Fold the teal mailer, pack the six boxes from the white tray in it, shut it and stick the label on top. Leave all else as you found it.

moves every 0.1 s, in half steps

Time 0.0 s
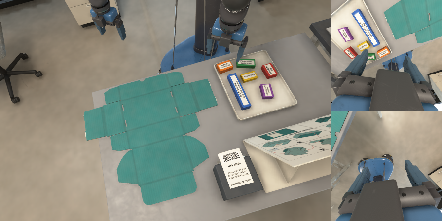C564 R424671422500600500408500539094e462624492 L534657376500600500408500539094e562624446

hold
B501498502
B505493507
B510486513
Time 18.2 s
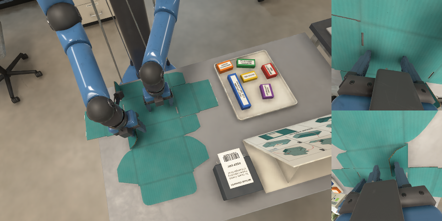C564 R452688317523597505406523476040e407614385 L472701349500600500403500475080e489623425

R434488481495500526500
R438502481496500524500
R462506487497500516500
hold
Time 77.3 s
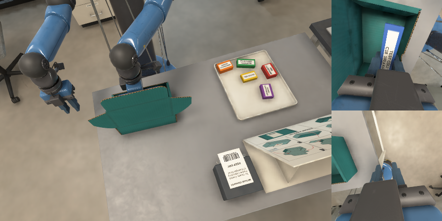C564 R392676337503599486402500479028e388627425 L456678348500600500480500598033e485623423

hold
hold
hold
hold
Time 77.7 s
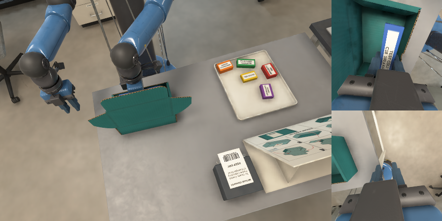C564 R393676337503599486402500479028e388627425 L457677349500600499479501598033e485623424

hold
L502528501
L502558501
L501572503
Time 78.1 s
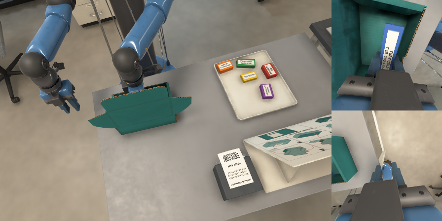C564 R393676337503599486402500479028e388627425 L457684349500600500479500598033e485623424

L499572502500500500500
L499562502
L500548500
L500528500
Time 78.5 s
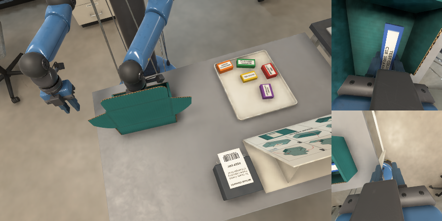C564 R393676337503599486402500479028e388627425 L457698349500600500479500598033e484622422

L500512500500500500510
L500504500500500500507
hold
hold
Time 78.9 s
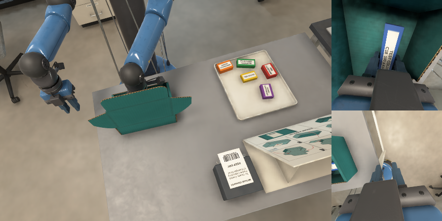C564 R393676337503599486402500479028e388627425 L457700349500600500479500598043e484622421

L499494502
L499466502
L502434501
L504412502
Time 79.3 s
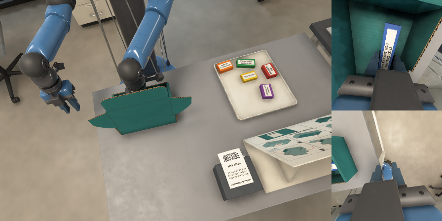C564 R393676337503599486402500479028e388627425 L457692349500600500479500598040e484623423

L514406504500500500536
L545430512
L577460519
L596482526502498501500
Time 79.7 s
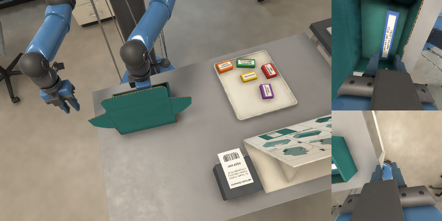C564 R392676337504599486402501479028e388627425 L466677351500600499480501598040e488624428

L602494526
L602500526501498498500
L601500528
L601500528501498498500
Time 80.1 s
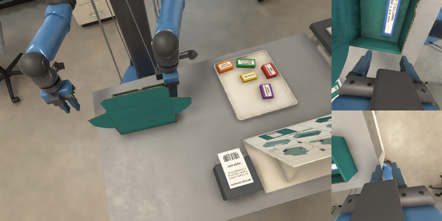C564 R393676337503599486402500479028e388627425 L488676357499600500478500598076e493626437

L602500526
L602504526
L602506526501498498500
L602508526
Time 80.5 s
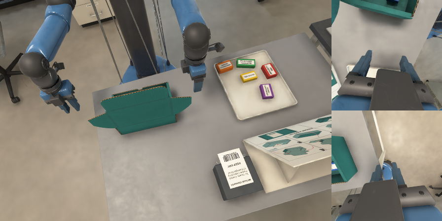C564 R393676337504599486402501479028e388627425 L510677363499600500477500597076e495626441

L602508526499498497500
L602508526
L602508526501498498500
L603508524
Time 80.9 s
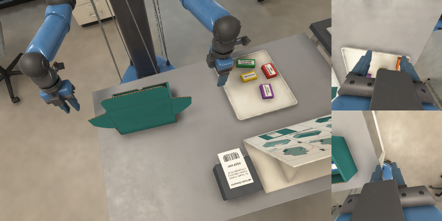C564 R393676337504599486402501479028e388627425 L532679369500600500476500597076e498626441

L603508524
L602508526501498498500
L602508526
L604508527500498500500
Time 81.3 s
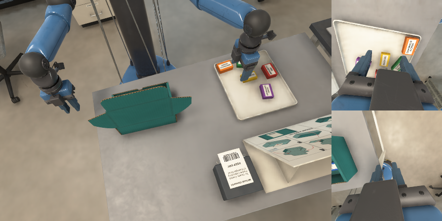C564 R393676337504599486402501479028e388627425 L555681375500600500475500597076e504625437

L603508524
L603506524499498497500
L600506525
L592506524501498498500
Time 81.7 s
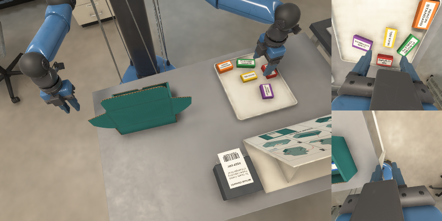C564 R393676337504599486402501479028e388627425 L577682381500600499473501596076e515623432

L576506521
L545502512
hold
hold
